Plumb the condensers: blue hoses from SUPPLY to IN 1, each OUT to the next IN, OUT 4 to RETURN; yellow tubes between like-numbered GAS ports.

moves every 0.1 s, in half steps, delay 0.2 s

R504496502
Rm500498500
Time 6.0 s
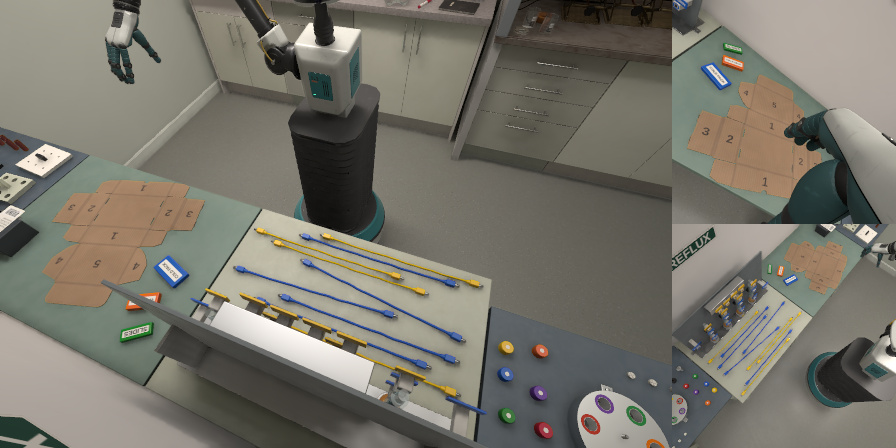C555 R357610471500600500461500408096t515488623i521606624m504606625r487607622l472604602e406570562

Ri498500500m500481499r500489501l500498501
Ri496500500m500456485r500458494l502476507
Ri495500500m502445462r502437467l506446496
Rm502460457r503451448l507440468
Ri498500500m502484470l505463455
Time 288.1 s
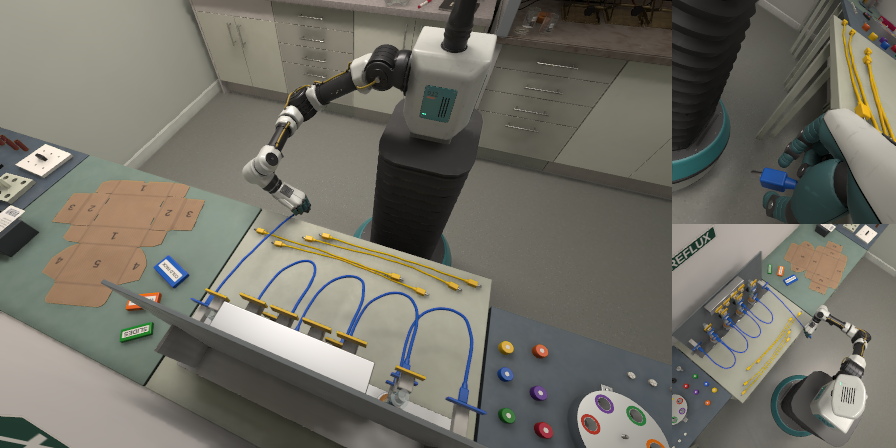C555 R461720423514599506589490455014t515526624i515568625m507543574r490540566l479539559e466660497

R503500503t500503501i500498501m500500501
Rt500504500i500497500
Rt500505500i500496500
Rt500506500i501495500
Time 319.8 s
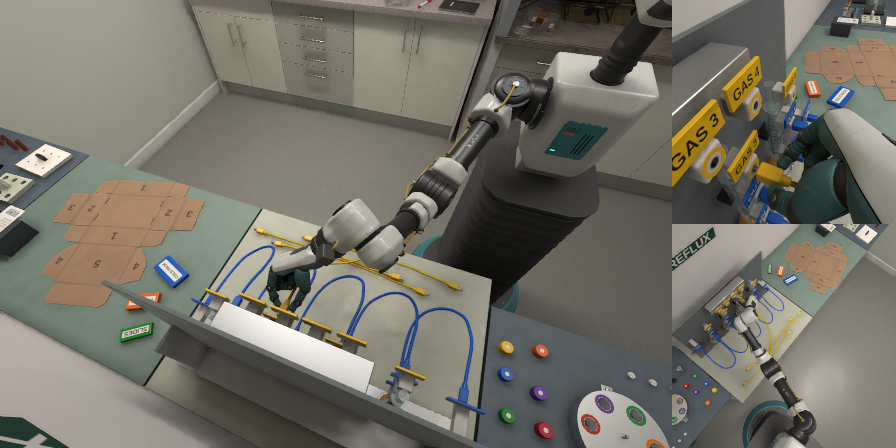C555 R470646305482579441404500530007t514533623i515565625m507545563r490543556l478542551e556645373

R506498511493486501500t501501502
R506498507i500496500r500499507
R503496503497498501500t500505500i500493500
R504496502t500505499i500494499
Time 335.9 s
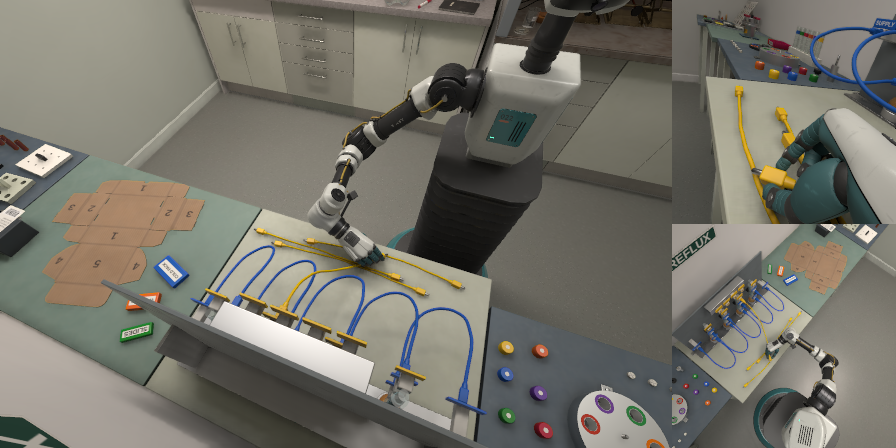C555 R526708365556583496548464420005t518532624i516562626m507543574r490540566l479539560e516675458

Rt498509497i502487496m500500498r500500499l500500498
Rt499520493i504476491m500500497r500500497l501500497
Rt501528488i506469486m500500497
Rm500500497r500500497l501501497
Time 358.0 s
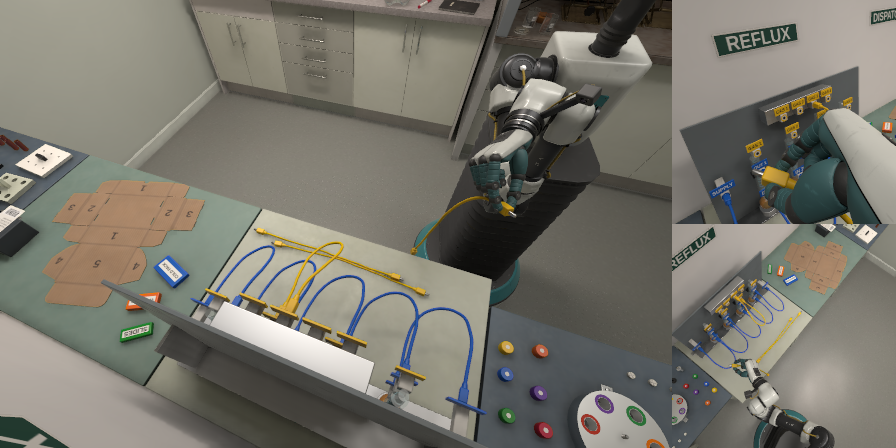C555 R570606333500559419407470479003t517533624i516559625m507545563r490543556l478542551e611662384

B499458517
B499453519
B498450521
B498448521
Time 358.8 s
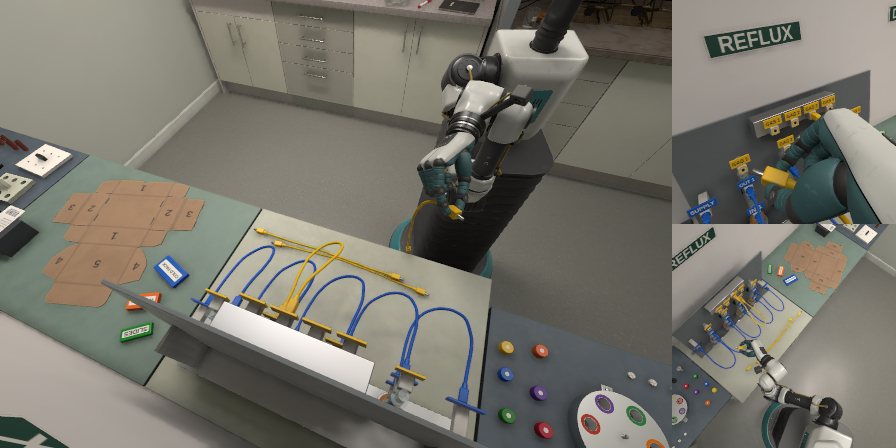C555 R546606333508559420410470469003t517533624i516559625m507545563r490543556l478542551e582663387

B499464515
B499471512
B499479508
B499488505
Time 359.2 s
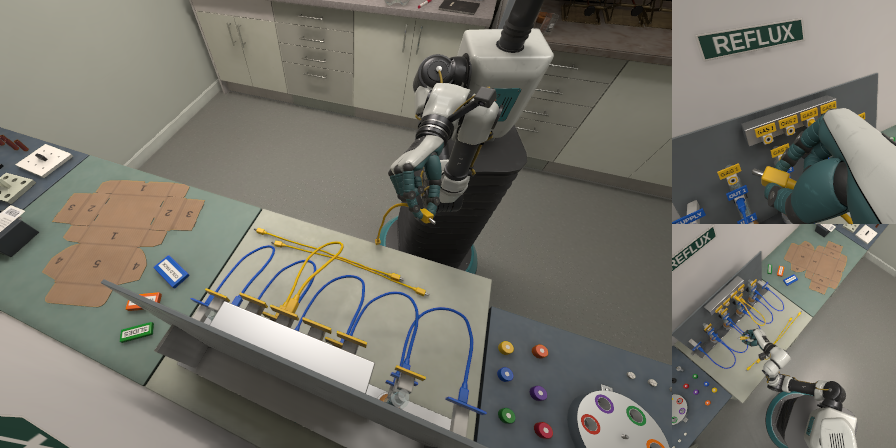C555 R534606331512559420411470464003t517533624i516559625m507545563r490543556l478542551e569662387

hold
hold
hold
hold
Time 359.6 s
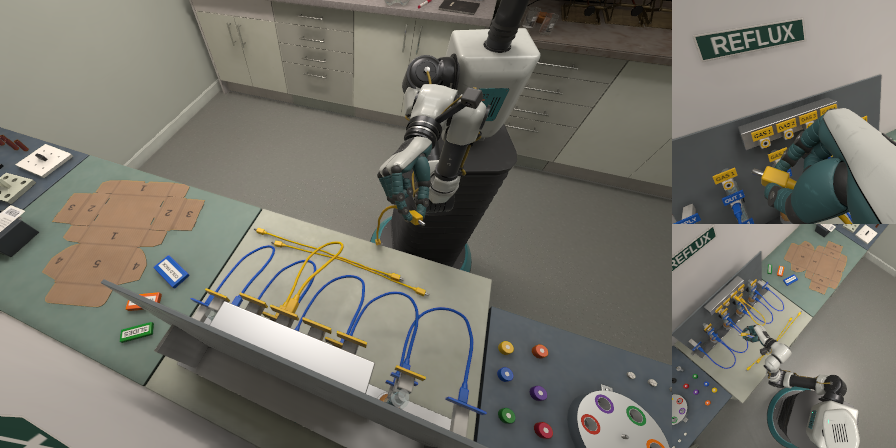C555 R530606330514559420412470463003t517533624i516559625m507545563r490543556l478542551e564662387

hold
hold
hold
hold
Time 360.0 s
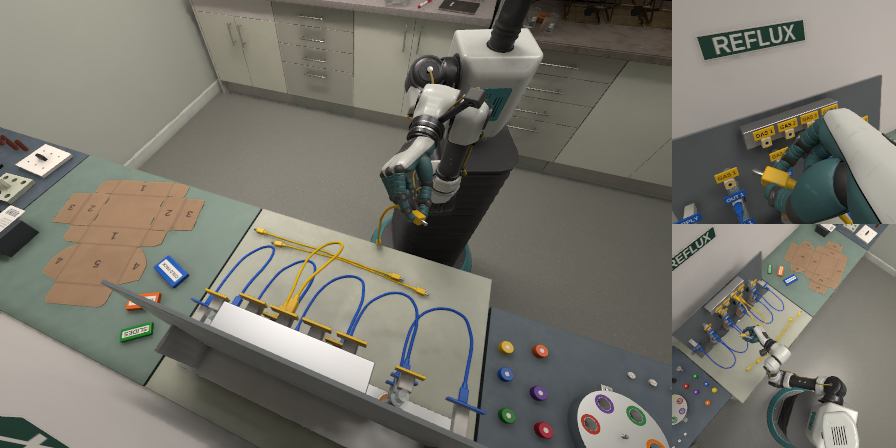C555 R531606330514559420412470463003t517533624i516559625m507545563r490543556l478542551e563663387

hold
hold
R500494504
R491484511499504502500
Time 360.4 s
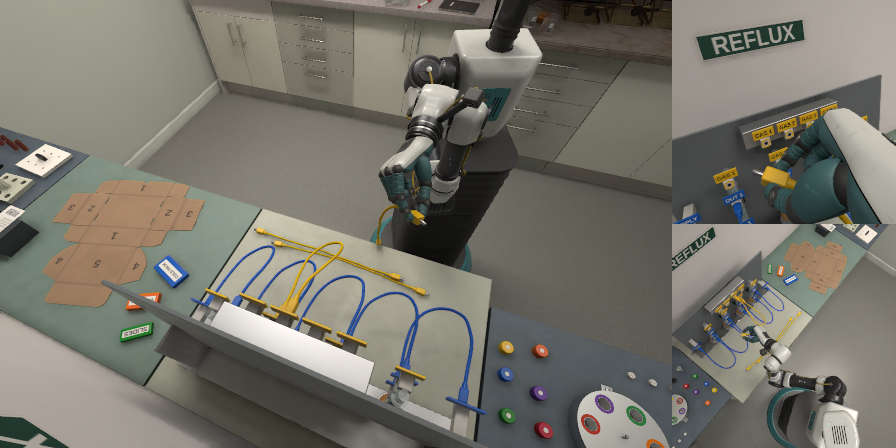C555 R531606330514559420412470463003t517533624i516559625m507545563r490543556l478542551e563662387

R479470519500508504500
R462454531499514506500
R447444542498522510500
R434444550498528510500
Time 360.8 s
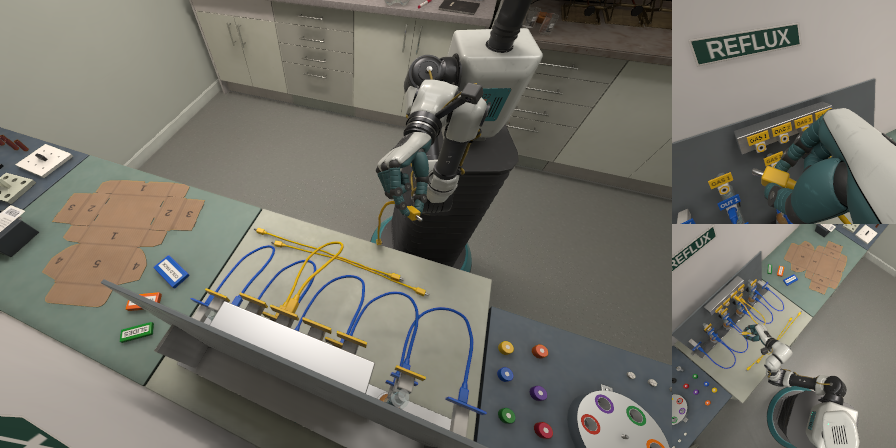C555 R528603332511559420411469465003t517533624i516559625m507545563r490543556l478542551e561660386

R430454554498532510500
R425470556497534512500
R422486557497534512500
R423510556499534508500
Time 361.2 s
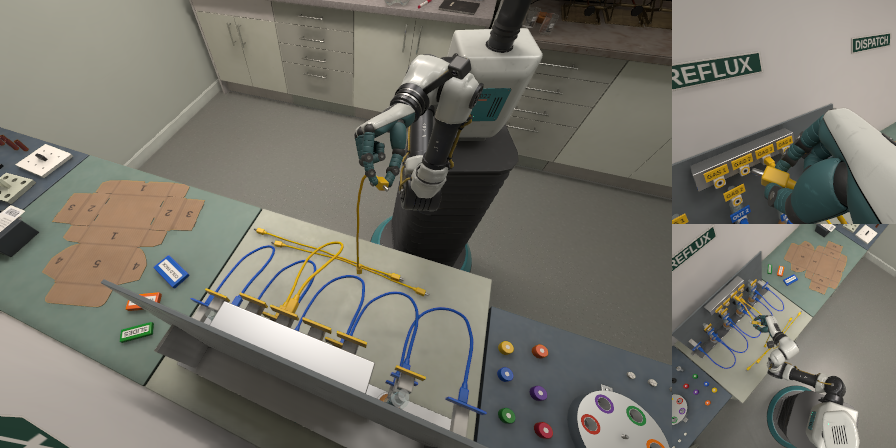C555 R514593342491558419409463483003t517533624i516559625m507545563r490543556l478542551e551653383

R425532552499534506500
R431554537504530502500
R436566522506530496500
R436570500507528490500
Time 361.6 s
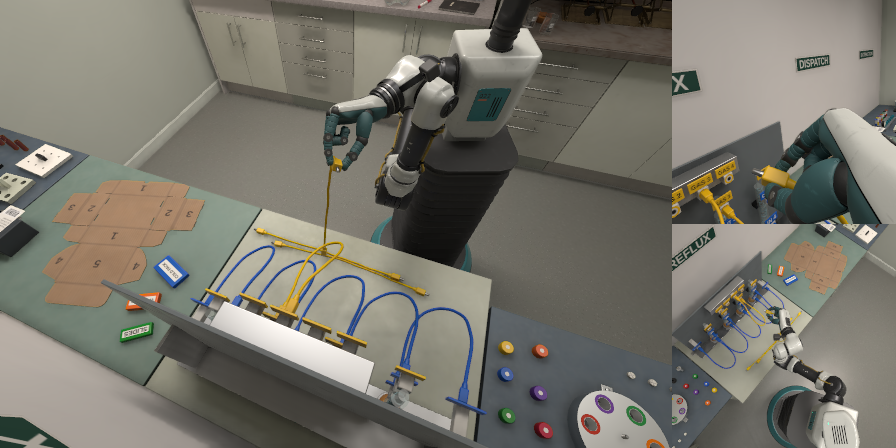C555 R496595353468556423410457507003t517533624i516559625m507545563r490543556l478542551e534659390

R435570480506526485500
R433564464505522483500t500513496i502486495
R433560458506518481500
R433558453506516476500t500516494i503483493
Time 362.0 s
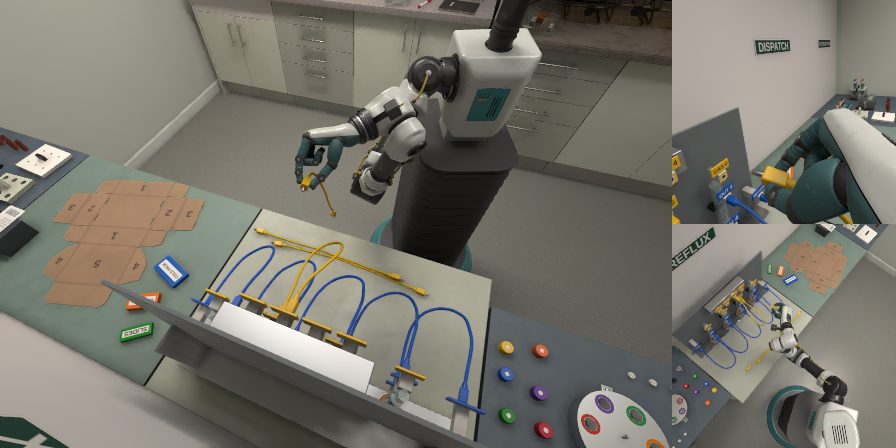C555 R480611354457561434410462523003t517533624i516559625m507545563r490543556l478542551e520667404

R433558453504514476500t501519493i504480492
R431556452504512476500t501522491i504478490
R431556452503512473500t502525490i504475489
R432554450503510473500t502527488i502472486
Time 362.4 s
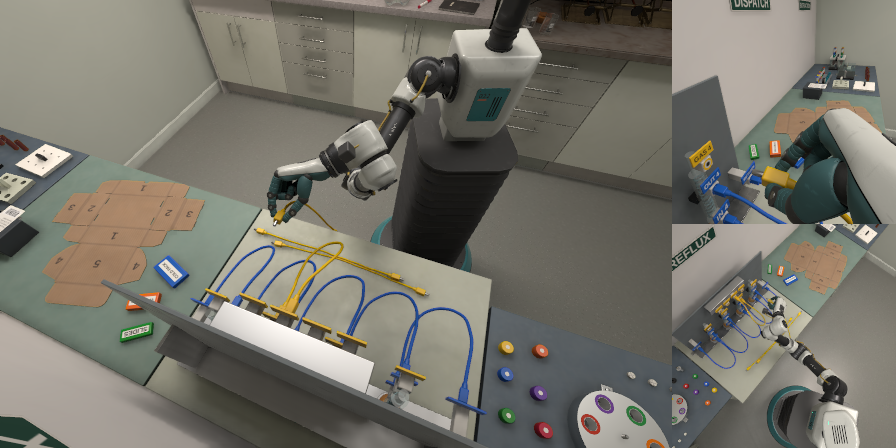C555 R465625344460571442409476533003t517534624i517559625m507545563r490543556l478542551e514665406

R432552450504510476500t504527488
R439546449503508479500
R452536450502506486500t505527488i505473487
R468522453
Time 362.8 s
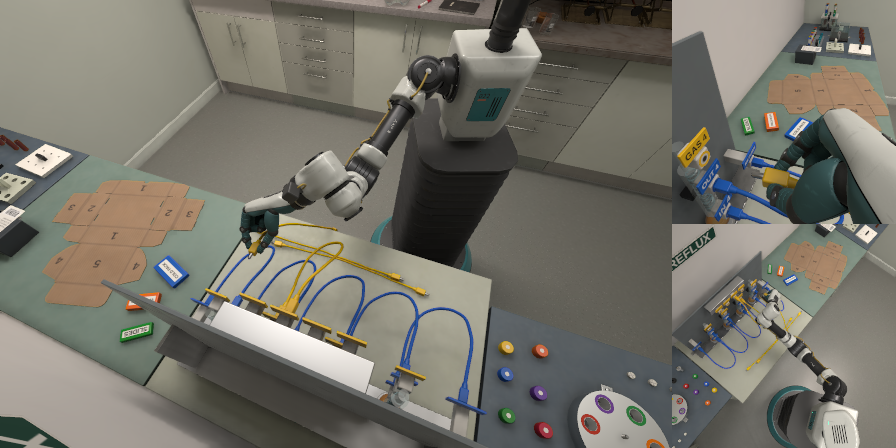C555 R450639333470580447409493540002t515534624i516559625m507545563r490543556l478542551e512657402

R482508457
R491498466
R496494479
Rt503524490i505476489
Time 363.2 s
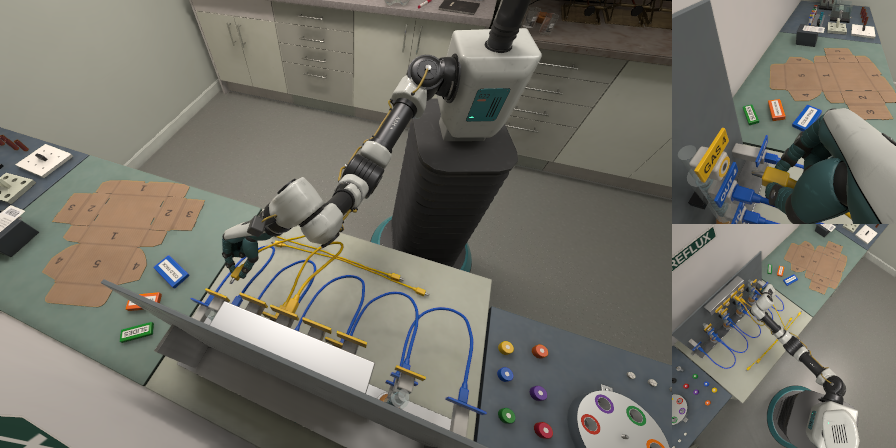C555 R441646323474582449410499543002t517534624i516559625m507545563r490543556l478542551e515649395

R503494499498500499500t502516495i503484494
Rt501511497i502488496
hold
Rt501512496
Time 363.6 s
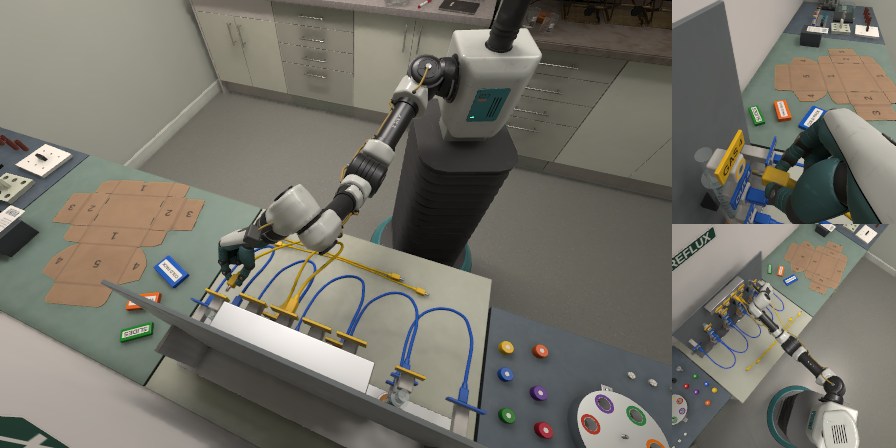C555 R440645320475582449410499543003t517534624i516559625m507545563r490543556l478542551e516646393

hold
hold
R501494503
hold
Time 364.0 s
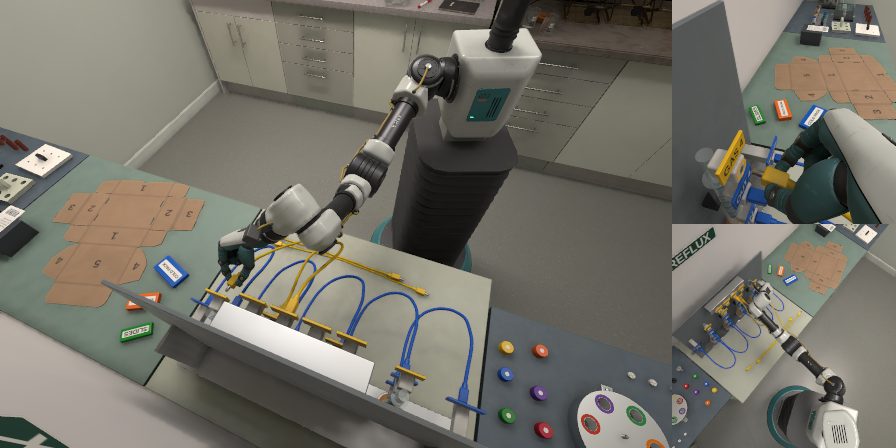C555 R440645320475582448410499543004t517533624i516559625m507545563r490543556l478542551e516646393

hold
hold
R500496500500496500500
R496496494501492498500
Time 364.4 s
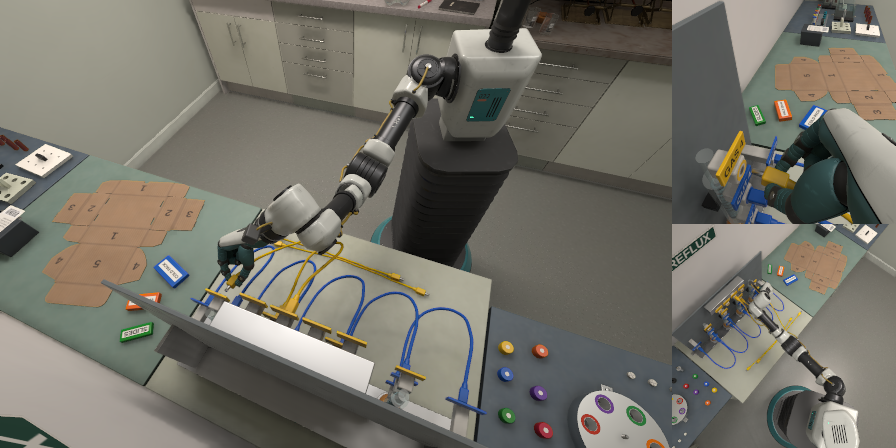C555 R440645320475582448410499543004t517533624i516559625m507545563r490543556l478542551e516645392

R495496491501492498500
R496496489498494499500
R499496493
R501496494
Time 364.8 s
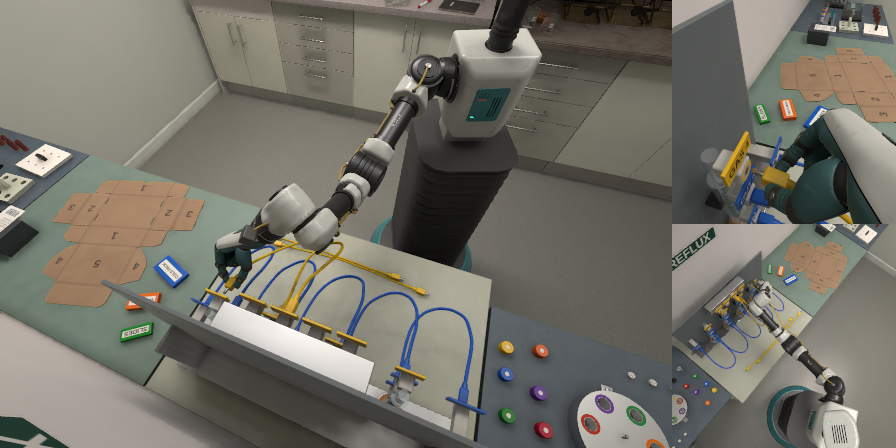C555 R439645318478582448408500539004t517533624i516559625m507545563r490543556l478542551e516644392

R502494496
Rt502514495i502487495
Rt503517494i503484494
Rt503520493i503481492
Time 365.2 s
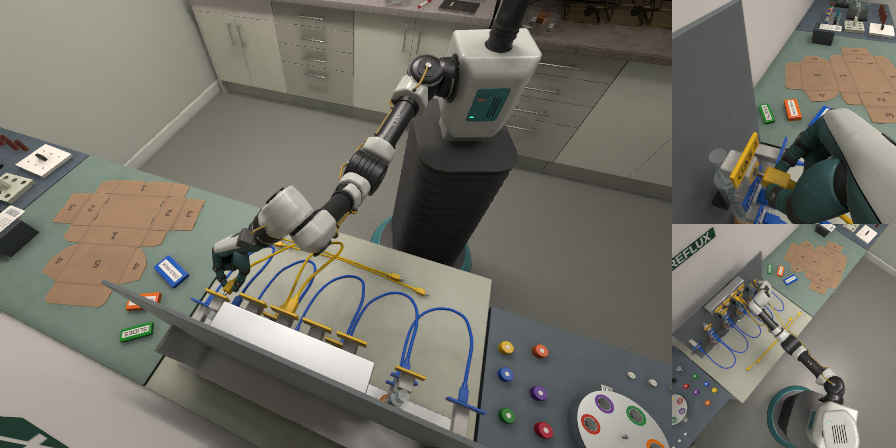C555 R439646317478582447407500538004t516533624i516559625m507545563r490543556l478542551e516642391

Rt503523491i504478490
Rt504525490i505476489
Rt504528488i505473487
R503494499500498500500
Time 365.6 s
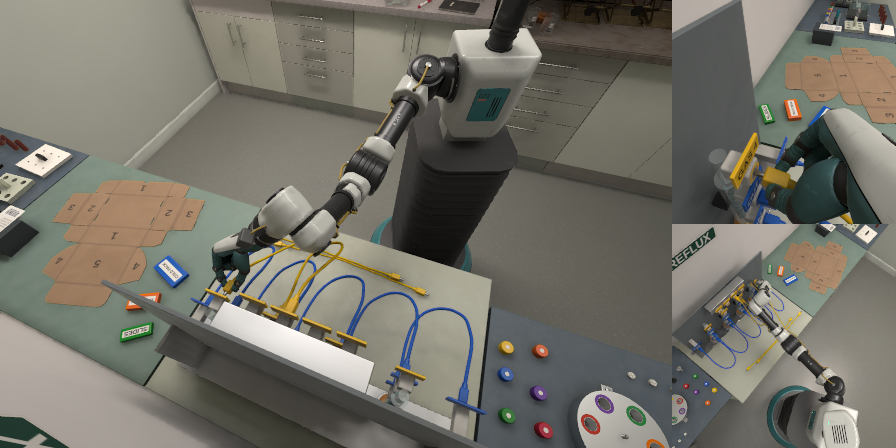C555 R438646317478582447407500538003t516533624i516559625m507545563r490543556l478542551e516642391

R502492495500496500500i505474487
R500492489
R502492486
R504494482
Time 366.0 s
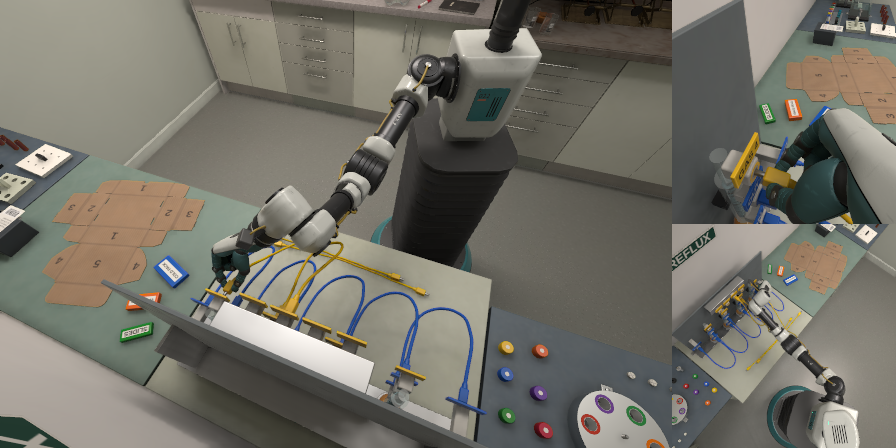C555 R438646316479582447407500537002t515534624i516559625m507545563r490543556l478542551e516641391

R506496481
R507498484t507526489i505472487
hold
hold
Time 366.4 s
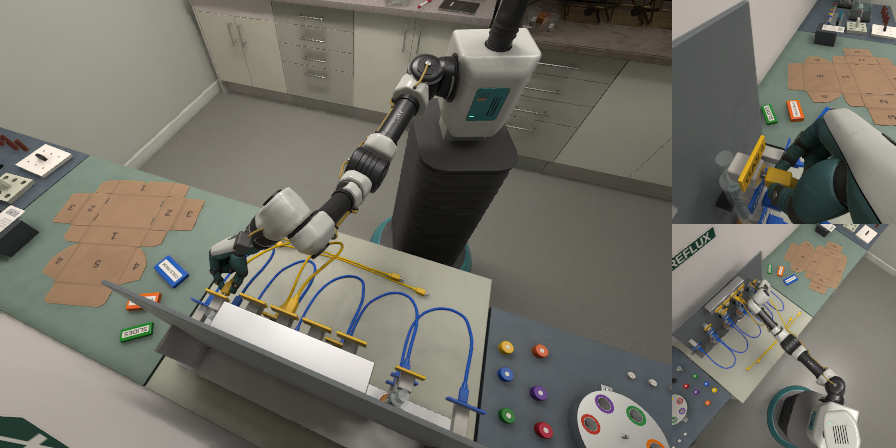C555 R438645315479582447407500537002t514535623i516560625m507545563r490543556l478542551e517638390

hold
hold
R505498493
R503496499t506521492i504476490
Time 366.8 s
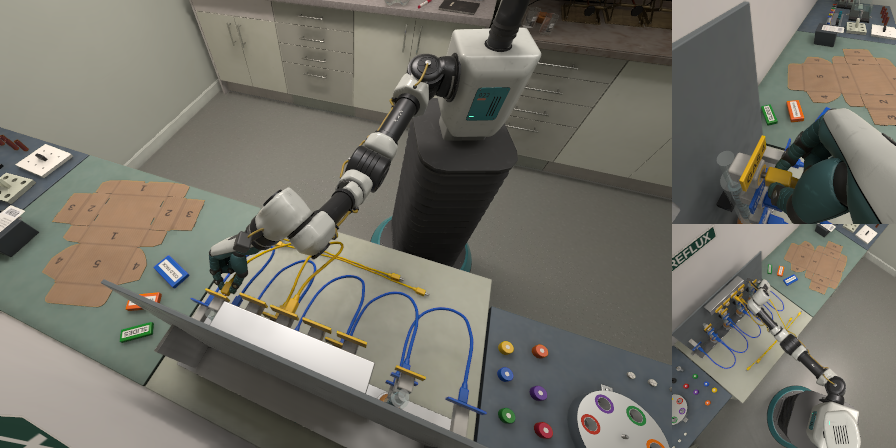C555 R438645315479582447407500537002t514535623i516560625m507545563r490543556l478542551e517638389

R502496501t501508498i501492498
R504496502497496501500t499499500i499501500
R505498509493490501500t499497500i497503500
R508502521489484504500t500496500i499504500
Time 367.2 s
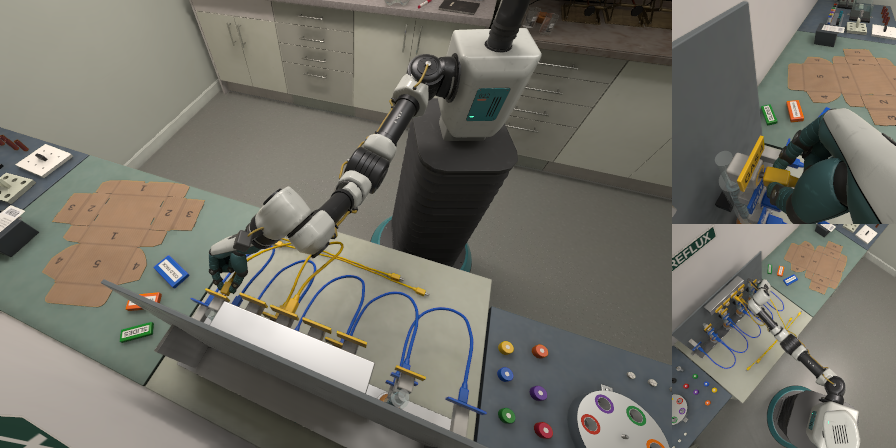C555 R438645315479582447407500537002t515535623i518560626m507545563r490543556l478542551e516639390

R510502533487478505500
R511502535485478504500t501503501i500494500m499499512r500497510l501497509
R510498526488482501500t501503501i500494500
R510498513493488501500t501504501i501493500
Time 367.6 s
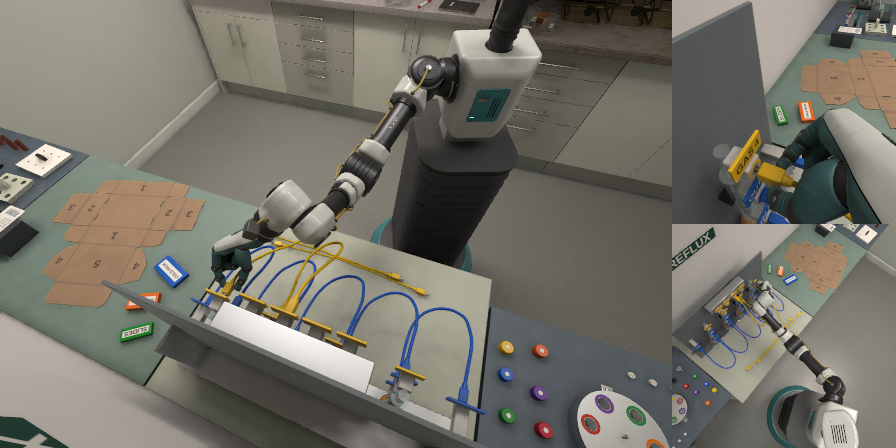C555 R439646318483578440404500527008t514531624i515565626m507545563r490543556l478542551e511650398

Rt500501500i500497499
R504498502t501508498i502490497m500500499r500500499l500501499
Rt500501499i500498499m501500500r500500501l500501500
Rt501508498i501491498m500500499r500500499l500500499
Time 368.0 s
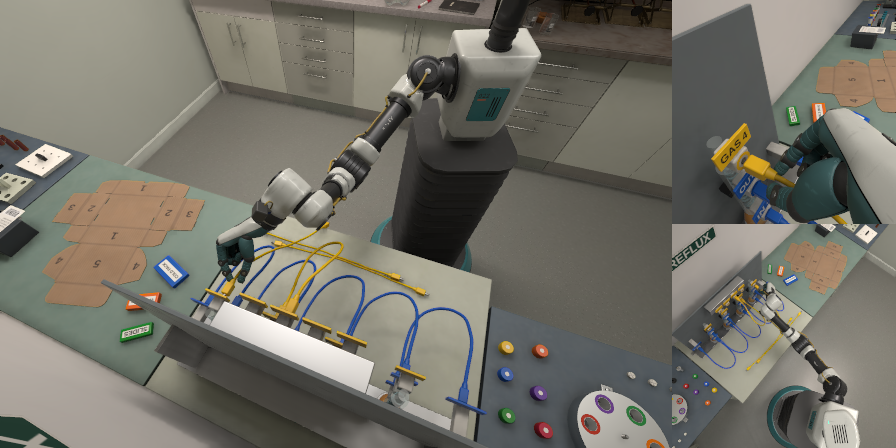C555 R441646321488574434402500518001t515535625i516558626m506544574r490540566l479539560e506656407

R500492500t502515495i503484494m500500497r500500497l500500497
R501488494t503521492i504479491l501500497
R503490488t502519493i503482492m500500497r500500497
R504494480t501515495i502485494m500500497r500500497l501501498
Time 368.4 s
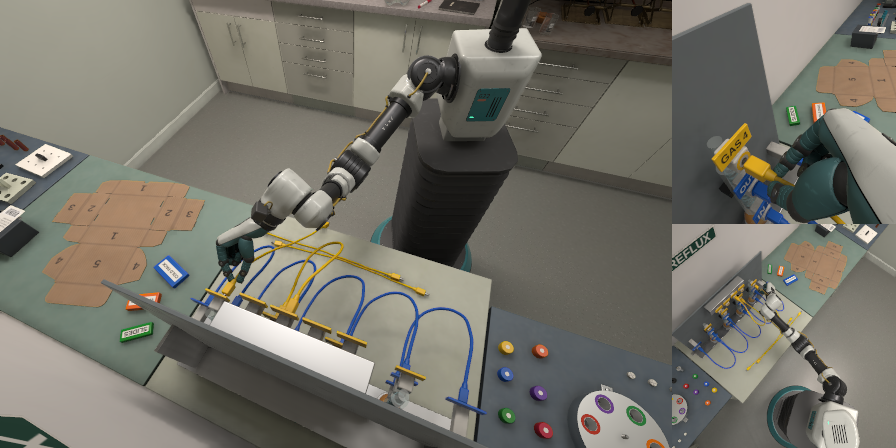C555 R440646321488574434402500518000t515537624i516555625m506544573r490540564l478539558e506656407

R504500476t501512496i502487495m500500497l501501498
R506500472t502511497i502489496m500500497r500500497l500500498
R503502469t502509497i502490496m500500497r500501497l500500498
R501502468t501509498i501491497m500500497l500500498
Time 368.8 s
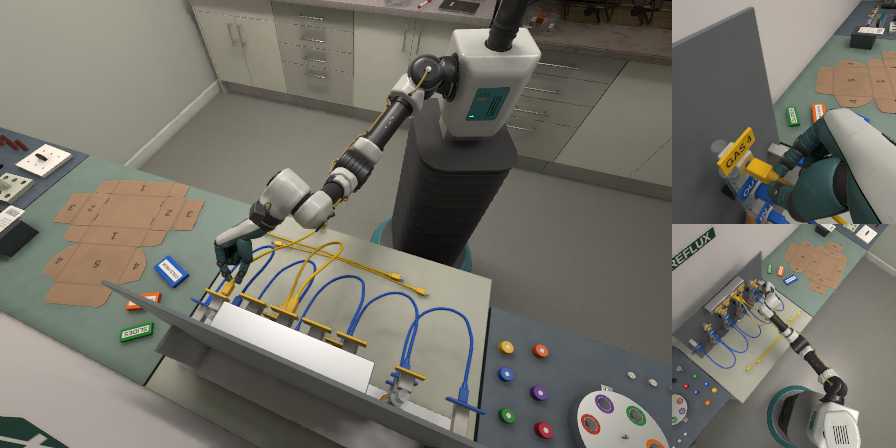C555 R440645320488575434402500519000t515537624i516555625m506544569r490540561l479540555e508654404

R503504469t501508498m500500497r500501498l500501498
Rt502509497i502490496m500500497
Rm500501498r499501499l500501499
Rt502508498i502490497r499501499l500501499
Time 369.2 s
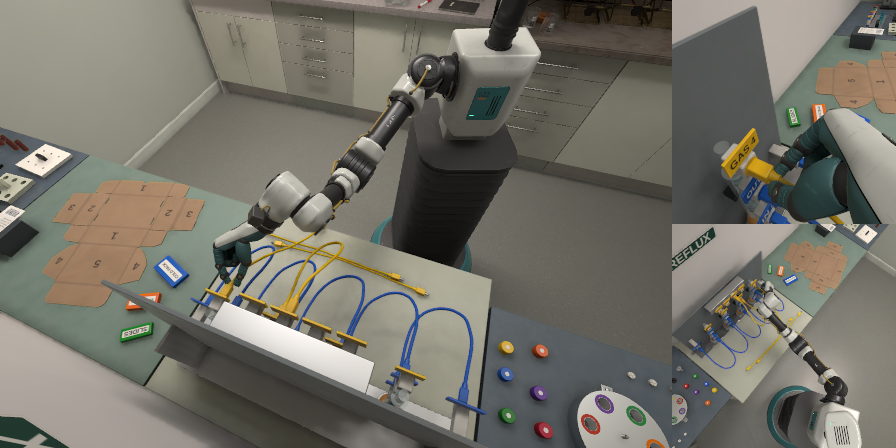C555 R440645319487575435402500519000t514537624i516556625m506544565r490541558l479540552e509652402

Rt502511497i502487496r500501499
Rt503517494i504481493r500501499
Rt502515494i503483493
Rt502513496i502485495
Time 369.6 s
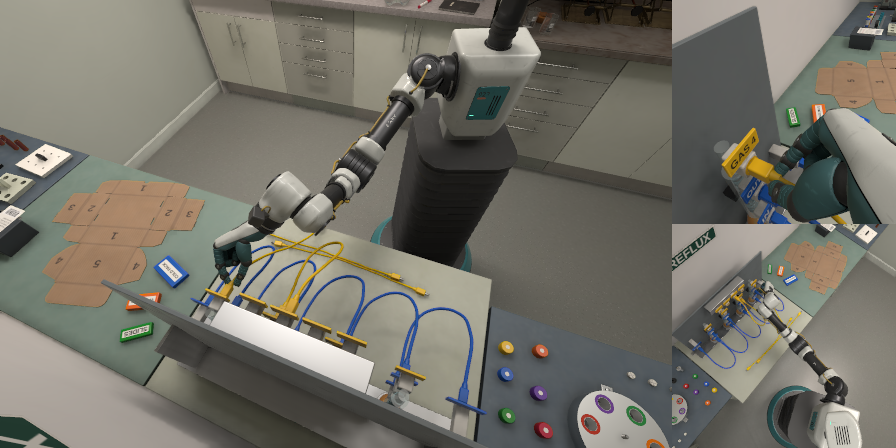C555 R440645319487575435402499519000t514538624i516556625m506545563r490542556l478542551e510652401

Rt500511496i499487495
Ri502488496
R508502473t502509497i502489496
Rt502508498i502490497
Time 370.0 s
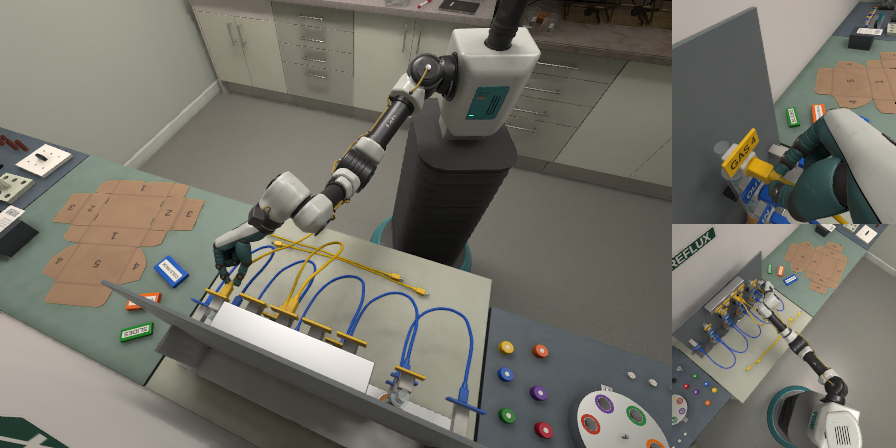C555 R440645319487575435402499520000t514538624i516556626m506545563r490543556l478542551e510652401

hold
hold
Ri502490497
Rt502506498i502491497
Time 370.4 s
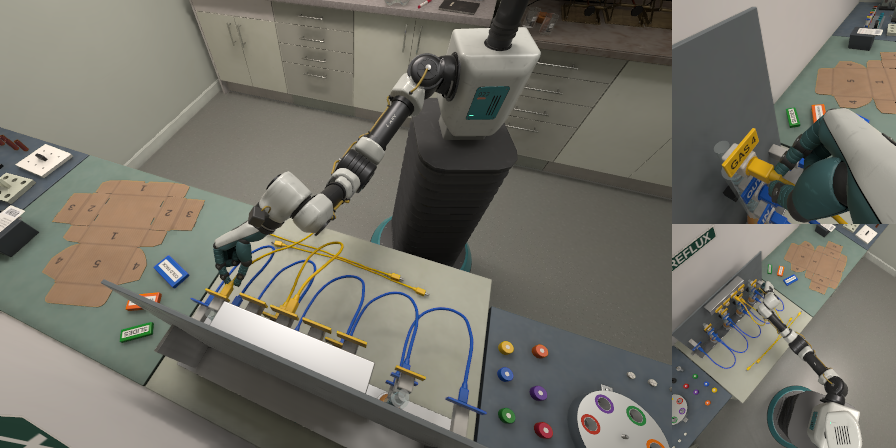C555 R440645319487575435402499520000t514537624i516556626m506545563r490543556l478542551e510652401

R506502476498496499500i502492497
R506500492498498499500t502501499i501498498m500499503r500499502l501499502
R507496505500500500500t501493501i499506500m500499504r500498507l501499503
R506490511t501488501i499510500m500499506r500498506l501498507
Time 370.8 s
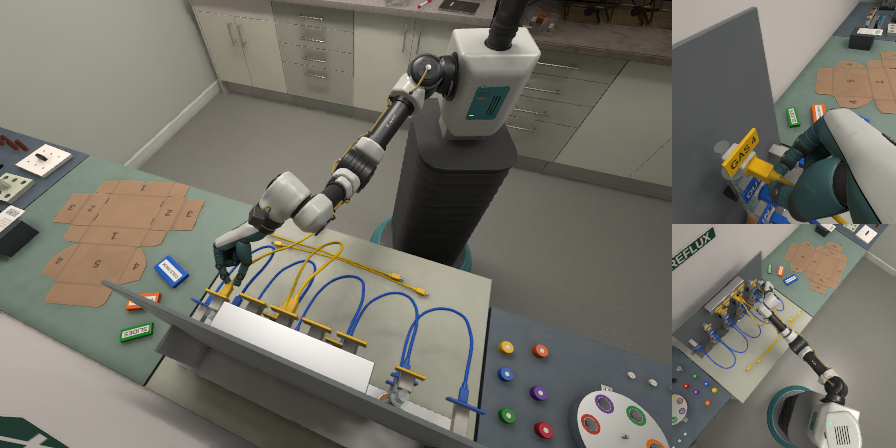C555 R440645319487575435402499519000t514537624i516556625m506545563r490543556l478542551e510652401

R508478517t500489501i499511500
R510454522500496500500i499508500r500500502l500499504
R514444524501488498500i500503500m500500502r500500502
R521460518504472495500i500499500m500500502r500500502l500500501
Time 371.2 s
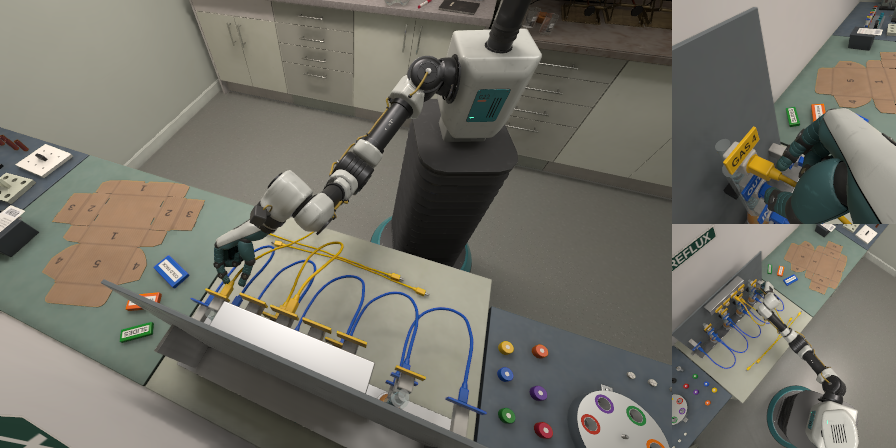C555 R441644319487575435402500519011t515528624i515566625m507544569r490540562l479540557e508654403

R526486511508456492500i500499500m500500502r500500502
R531500509509444491500i500499500m500500502r500500502
R535504511508440492500m500500502
R539506515507440494500m500500502
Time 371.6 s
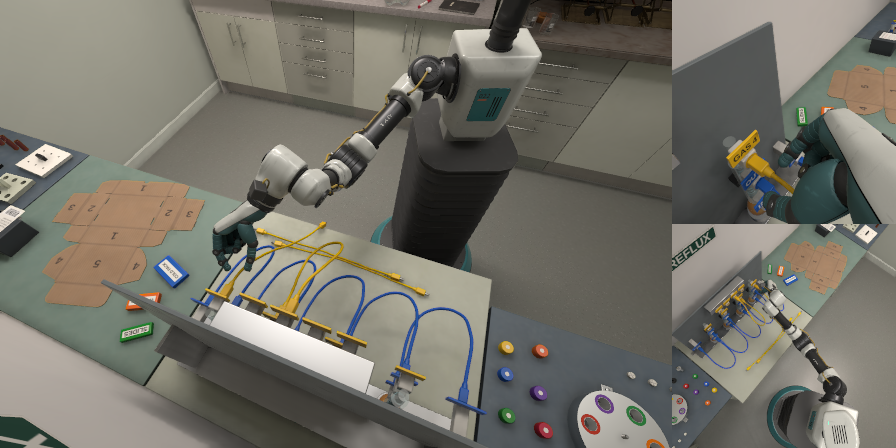C555 R445637323501577437400502500015t515526624i515568625m507543571r490540565l479539559e502651408

R542510519507440494500
R543512521507440494500
R542514523504444495500
R539514521502452495500
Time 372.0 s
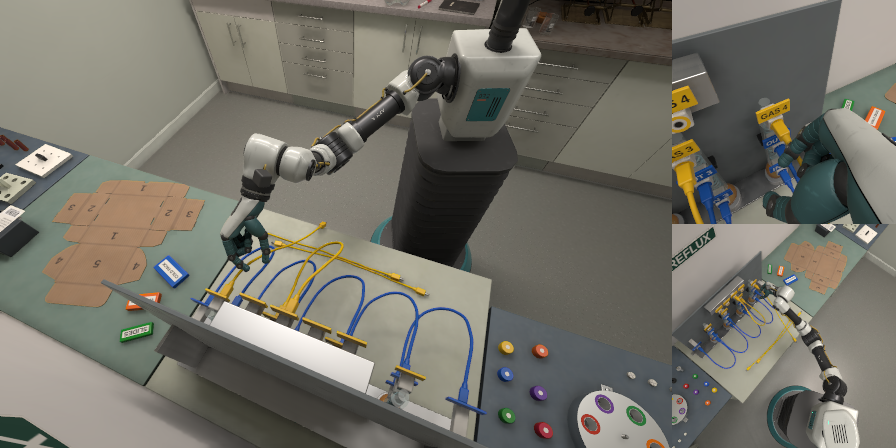C555 R454639326531580449410508458015t515526625i515568625m507543574r490540566l479539559e493648419

R529512517502464496500
R519506513501476498500
R512502507501488498500
R507498505
